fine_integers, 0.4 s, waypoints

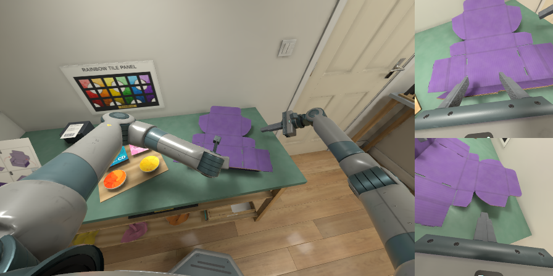R 809 -217 66, 29 70 -65, 92 -2 38, 0. L 564 45 59, 64 2 -77, 3 -100 0, 90. Base. Head 9 46. Camera 136 11 652, 69 11 -72, 15 -99 0
80853,-21703,6551,-17296,-19869,-11422,0,56431,4545,5930,-29434,-414,-10604,9047,0,0,0,1503,7999

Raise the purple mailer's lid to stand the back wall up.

86545,-17809,3205,-17490,-19304,-12496,13,58903,4649,2978,-29354,-407,-10745,9047,6,14,3,1478,7995
